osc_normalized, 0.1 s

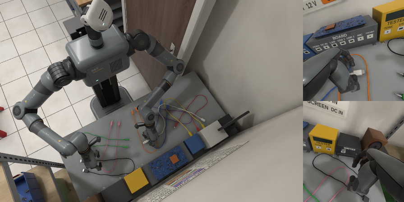R 486 -282 137, 2 26 -97, 91 -41 -9, 13, tips 17 26 108, 26 67 109, 6 44 75, -13 40 67. L 520 29 23, 0 -34 -94, -97 -22 8, 13, tips 17 -26 108, 26 -67 109, 6 -44 74, -13 -40 67. Base. Camera 674 -149 1342, -26 25 -93, 53 84 7

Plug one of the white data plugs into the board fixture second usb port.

[0.000, 0.000, 0.000, 0.000, 0.000, 0.000, 0.73, 0.000, 0.000, 0.000, 0.000, 0.000, 0.000, 0.000, 0.000, 0.000, 0.000, 0.000, 0.000, 0.007, -0.001, -0.043, 0.002, 0.000, -0.004, 0.72, 0.000, 0.000, 0.000, 0.000, 0.000, 0.000, 0.000, 0.000, 0.000, 0.000, 0.000, 0.000, 0.000, 0.000, 0.000]
